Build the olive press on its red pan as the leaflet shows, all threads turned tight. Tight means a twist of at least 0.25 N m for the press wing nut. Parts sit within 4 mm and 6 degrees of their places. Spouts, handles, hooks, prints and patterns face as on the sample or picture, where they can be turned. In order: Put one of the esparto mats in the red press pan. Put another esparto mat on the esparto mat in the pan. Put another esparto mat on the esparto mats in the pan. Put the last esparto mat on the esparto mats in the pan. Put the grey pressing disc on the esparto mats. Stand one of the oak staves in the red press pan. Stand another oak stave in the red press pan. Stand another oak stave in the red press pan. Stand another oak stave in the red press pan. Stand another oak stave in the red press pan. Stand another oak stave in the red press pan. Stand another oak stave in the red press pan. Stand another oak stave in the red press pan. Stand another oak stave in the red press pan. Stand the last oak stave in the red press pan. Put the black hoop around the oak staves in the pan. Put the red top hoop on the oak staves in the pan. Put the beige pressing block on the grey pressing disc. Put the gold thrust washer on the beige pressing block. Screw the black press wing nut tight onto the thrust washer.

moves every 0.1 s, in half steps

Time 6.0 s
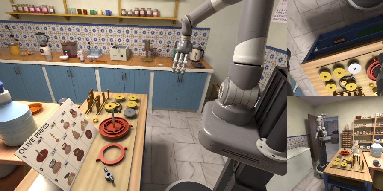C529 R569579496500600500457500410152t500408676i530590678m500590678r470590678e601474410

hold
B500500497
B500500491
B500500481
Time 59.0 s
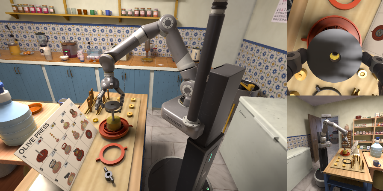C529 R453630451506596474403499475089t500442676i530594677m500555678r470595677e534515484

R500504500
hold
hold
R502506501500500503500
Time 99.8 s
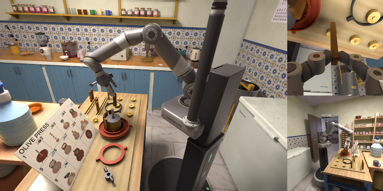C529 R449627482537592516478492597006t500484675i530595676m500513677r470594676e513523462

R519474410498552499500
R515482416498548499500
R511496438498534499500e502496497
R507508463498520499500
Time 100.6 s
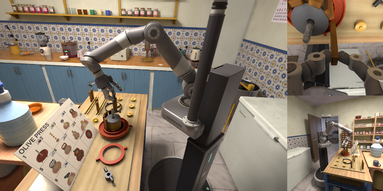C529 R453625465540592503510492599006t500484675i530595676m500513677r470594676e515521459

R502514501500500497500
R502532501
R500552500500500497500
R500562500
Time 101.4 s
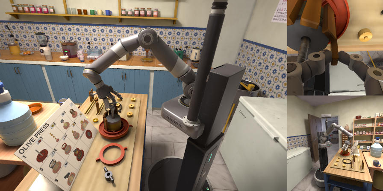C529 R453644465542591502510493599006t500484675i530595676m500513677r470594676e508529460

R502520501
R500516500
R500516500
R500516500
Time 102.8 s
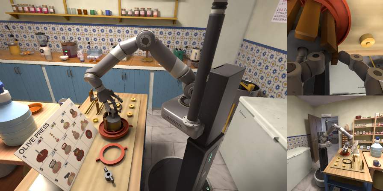C529 R453650466542591503510493599008t500483675i530595676m500514678r470594676e505531460

R500480500t500497500m500503500
R498464503500498500500
R485446516503490500500i500504498m500504500r500504498
R468438533503478500500t500497500i500515492m500505500r500515492
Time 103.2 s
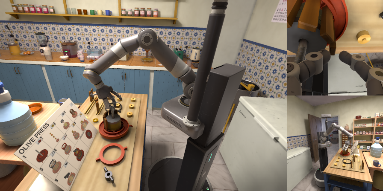C529 R452642467542591505507492599014t500479675i530595676m500517678r470595676e507529460

R448452554503466500500i500520489r500517491
R436478572506456499500t500497501i500520488r500521487
R431500580507452500500i500516489r500517488
R429510579506450502500i500510492m500501500r500512491
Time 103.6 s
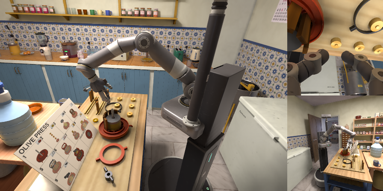C529 R438636482538590520476489596021t500477676i530618663m500521678r470617663e503534460

R429514579505450504500i500506495r500507494
R429516582506450505500i500503497
R431518580506450505500i500502498
R429518579506450505500
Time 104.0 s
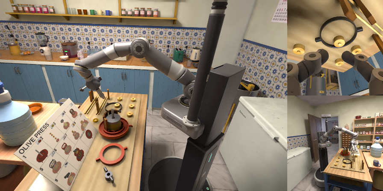C529 R422639500525590535443485580022t500476676i530622659m500522678r470624657e497543464

R431518580505450506500i500503497
R431518580505450506500i500504496
R431516580504450508500
R429518582504450508500
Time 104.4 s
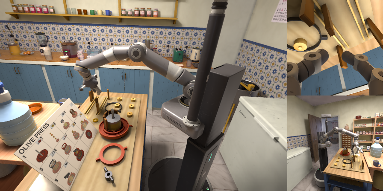C529 R406642517507589544418480553022t500476676i530622660m500522678r470624657e494550470

R431518583502450507500i500503497
R432518582501450508500e499538559
R435520578501454508500
R442522572501458508500
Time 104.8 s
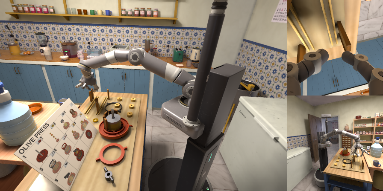C529 R391646535487589544405476520022t500476676i530621660m500522678r470624657e493560481

R456522552501468508500
R473518533501480506500i500503497
R486510515
hold
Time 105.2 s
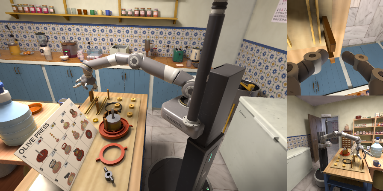C529 R384650543478588542404474504022t500476676i530620661m500522678r470624657e492568486

Ri500503497
hold
R500502500
R500516500i500503497
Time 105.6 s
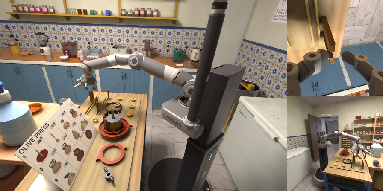C529 R384650543477588542404473504022t500476676i530619662m500522678r470624657e492568487

R500530500t500505500i500506495m500496500
R500534500m500495500
R500530500t500505500m500495500
R500518500t500505500m500495500
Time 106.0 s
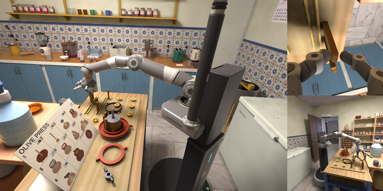C529 R384657543477588542404473504014t500480676i530623658m500518678r470624657e491571487

Rt500505500m500495500
Rt500505500m500495500
R503500500t500503499m500495498
Rt500508496i500497502m500486494r500495505
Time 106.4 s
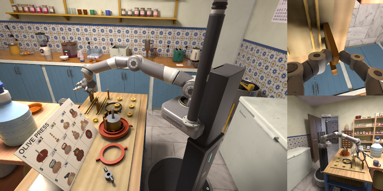C529 R384657543477588542404473504009t500483677i530624658m500516679r470624657e491571487

Rt500513493i500493505m500478489r500493506
R500496500t500515493i500491508m500478489r500493506
R500484500i500493506m500478490r500490508
R504468498500502500500t500515494i500495503r500493505
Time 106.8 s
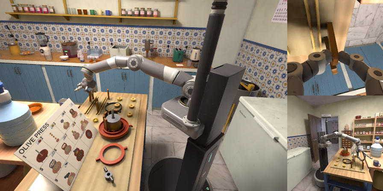C529 R384657543477588542404473504006t500484675i530614666m500513677r470615665e492570487

R526456482500518500500i500495503r500495503
R551452465498534499500r500497502
R566454452500546497500
R574460448500552497500
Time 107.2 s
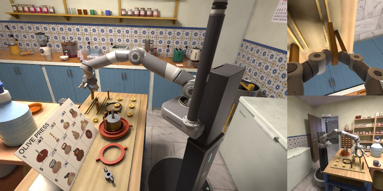C529 R394646537487588545407473526006t500484675i530603673m500513677r470605672e494557481

R578464445498556496500
R580466445499558494500e511460466
R579466444499558494500
R577468443498556496500
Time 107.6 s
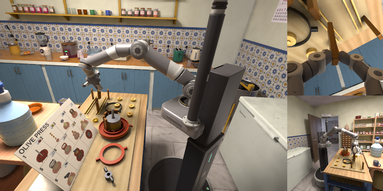C529 R411639525508589546426475562006t500484675i530603674m500513677r470606672e497546473

R575468439496556495500
R572466436496558495500
R569466434497558498500i500505497
R568466431497558498500
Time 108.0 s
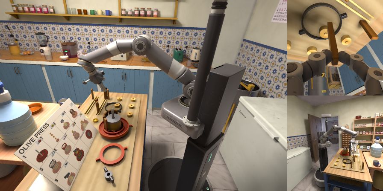C529 R428631511527589536459477588006t500484675i530603673m500513677r470606672e501538467

R566466427495558496500
R562468426495558496500
R557468423497558498500
R554466420497558498500
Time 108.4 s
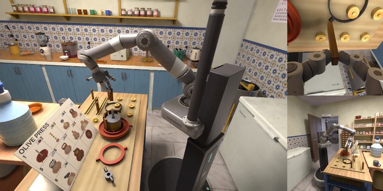C529 R442624494539590519500479598006t500484675i530607671m500513677r470606672e506530463

R554466420497558498500
R552470419496556499500
R552476416496556499500
R553486418496556499500
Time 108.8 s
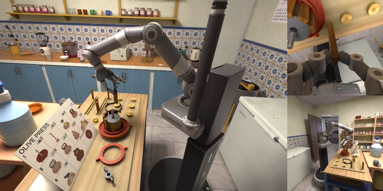C529 R453617476543590499541481589006t500484675i530607671m500513677r470606672e515521459

R546510427496550499500
R537532443496540499500
R521540465498524499500
R507534488
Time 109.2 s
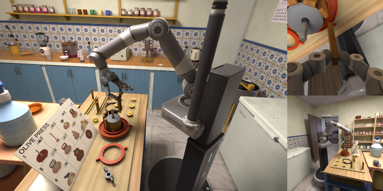C529 R461623463541590485566482573006t500484675i530607671m500513677r470606672e520517457

R501520498
hold
hold
hold
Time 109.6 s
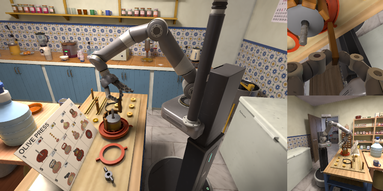C529 R461625463541590485566482573006t500484675i530607671m500513677r470606672e519517457

R501512498499502502500
R504528498496504502500
R503548500
R500558500499500502500
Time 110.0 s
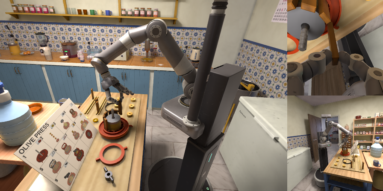C529 R462631463540590483567484572006t500484675i530607671m500513677r470606672e518519458

R500556500
R502548501e483516510
R502536501e488514509
R500528500e490510503
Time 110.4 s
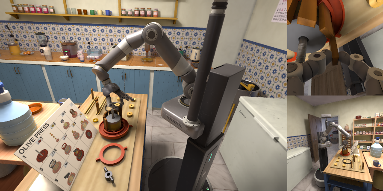C529 R462642463540590482567485573006t500484675i530607671m500513677r470606672e513523460

R498522499e492508501
R500518500
R502516501
R502514501
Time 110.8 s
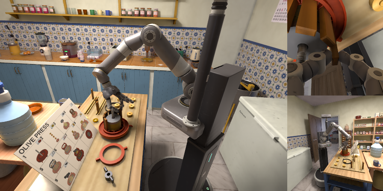C529 R462647463540590483567485573006t500484675i530607671m500513677r470606672e512525460

R500514500
R500514500
hold
hold
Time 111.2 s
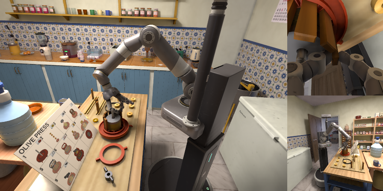C529 R462650463539590482567485573006t500484675i530607671m500513677r470606672e510526460

R500500500
Rt500515493m500479491r500502499
Rt500512495m500484494
R500498500t500504498m500494498r500501500
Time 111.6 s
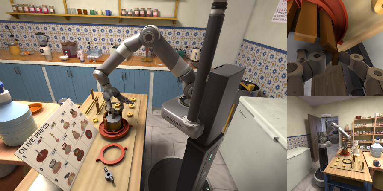C529 R462650463539590483567485572006t500484675i530607671m500514677r470607671e510526460

Rt500499500m500501500r500499501
R500498500t500498500m500502500
R502494501t500497500m500503500
R502480501t500496500m500503500
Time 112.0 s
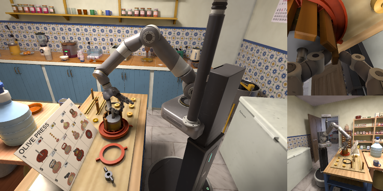C529 R462649463539590483567485573012t500481676i530607671m500517678r470606672e511525460

R496466505500496500500
R477456525501478498500t500497500i500506495m500502500r500507495
R456456549501460498500t500497500i500511491m500503500r500510493
R438474566501448498500t500497500i500509493m500503500r500510493
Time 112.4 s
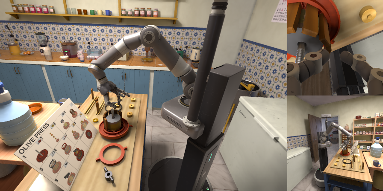C529 R455639471542590492550484585018t500478676i530610669m500520678r470612667e510526460

R433492577504440498500i500509493m500503500r500510492
R431504580504434498500i500515488r500507494
R431508580503434500500
R429510582504434501500i500511491r500505496
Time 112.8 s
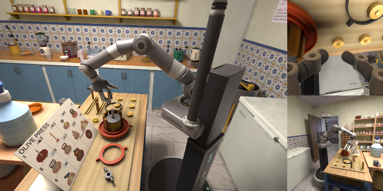C529 R440640489542590514504482598022t500476676i530622660m500522678r470617664e501537463

R431510583504434501500
R431510583504434501500r500505496
R431510583505434504500r500505495
R431510583505434504500
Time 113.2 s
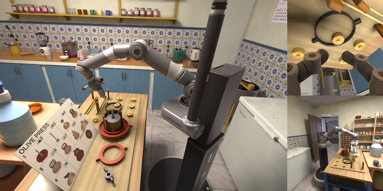C529 R424642507529589535457480588022t500476676i530625657m500522678r470621660e496545465

R433510584505434504500r500503497
R431510583504434505500r500505496
R433510584502434504500
R434510586502434504500r500504496
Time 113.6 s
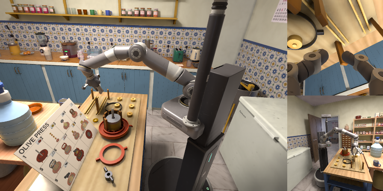C529 R409644526507589545420478556022t500476676i530625657m500522678r470624657e495550472

R433510584502434507500r500501499
R431510586502434507500
R433510587501434506500
R435516584501438506500
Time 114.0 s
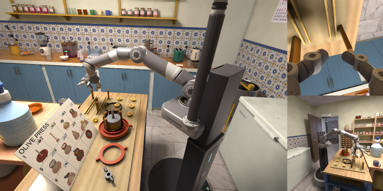C529 R394646544483589543404476512022t500476676i530625657m500522678r470625657e496556484

R440516578501444506500
R458516556501458506500
R475516537499474504500
R488508516499486504500
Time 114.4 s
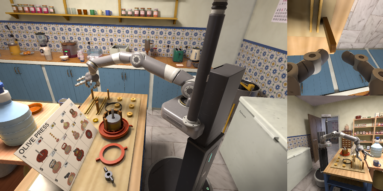C529 R386650555470588536405474486022t500476676i530625657m500522678r470625657e496568494

R496504505500496503500
hold
hold
R499514502
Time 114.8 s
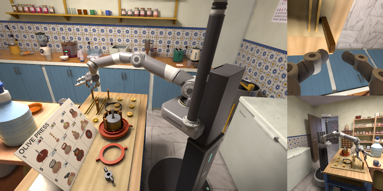C529 R385650555469588536405473485022t500476676i530625657m500522678r470625657e497568495

R499528502t500504500m500496500
R498536499t500505500m500495500
R498532499
R501518498t500505500m500495500
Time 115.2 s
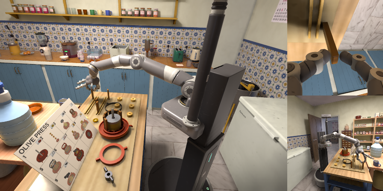C529 R385657555469588536405473485014t500480676i530625657m500518678r470625657e495572495

Rt500505500m500495500
Rt500505500m500495500
Rt500502499m500497499
Rt500507497i500497503m500488495r500496503
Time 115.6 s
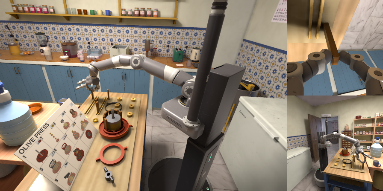C529 R385657555469588536405473485009t500483676i530625657m500515678r470625657e496572495

Rt500512494i500493506m500480490r500493506
R500498500t500514493i500492507m500478489r500493506
R500484500t500515493i500492506r500492506
R504468495500506500500i500492506m500479491r500492506
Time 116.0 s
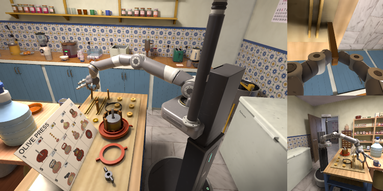C529 R385655555469588536405473485006t500484675i530616664m500513677r470616664e496571495

R520456473500524500500t500514494i500492506r500492506e504452481
R539454447500544497500i500492505r500492505
R554456430500558497500i500492505r500492505
R560462422500566497500r500492505
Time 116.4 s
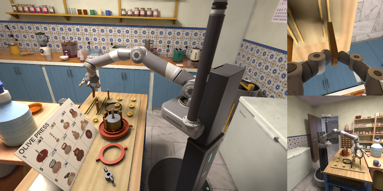C529 R394646543484588544406473520006t500484675i530606671m500513677r470606671e496558487

R563466422501570496500i500494504r500492505
R563468422499570494500
R561470421498570496500
R563470422498572496500i500499500
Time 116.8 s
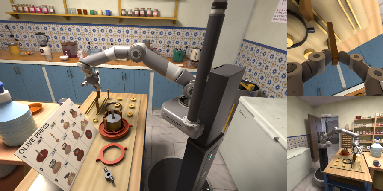C529 R408639526509589545428475565006t500484675i530602674m500513677r470600675e495551473

R564470423498572496500
R564470423496570495500
R564470423496570495500i500498501
R563470425498572496500i500496502
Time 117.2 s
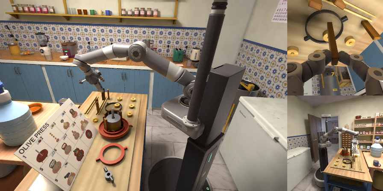C529 R423632509531589532472477593006t500484675i530601674m500513677r470599675e494548466

R563470425497572498500e510478493
R564470423495570496500
R566468427497570498500
R566470424497572498500
